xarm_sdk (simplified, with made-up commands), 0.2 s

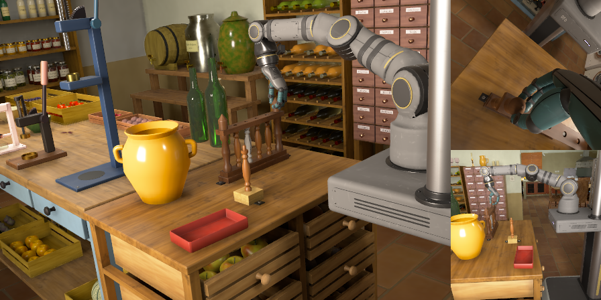R 578 -99 180, 38 -9 -92, -89 21 -39, 15, tips 12 23 104, 18 56 105, 4 47 105. Base. Camera -444 978 506, 73 -62 -30, -66 -74 -10
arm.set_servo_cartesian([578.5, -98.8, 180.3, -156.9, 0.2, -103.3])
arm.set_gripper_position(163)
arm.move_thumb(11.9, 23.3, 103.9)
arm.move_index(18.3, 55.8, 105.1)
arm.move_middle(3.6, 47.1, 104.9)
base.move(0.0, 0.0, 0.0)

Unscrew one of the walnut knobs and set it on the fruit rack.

arm.set_servo_cartesian([577.6, -98.8, 180.4, -157.0, 0.0, -103.2])
arm.set_gripper_position(3)
arm.move_thumb(15.6, 42.8, 97.7)
arm.move_index(17.5, 45.3, 101.9)
arm.move_middle(3.8, 42.9, 102.9)
base.move(0.2, 0.1, 0.0)
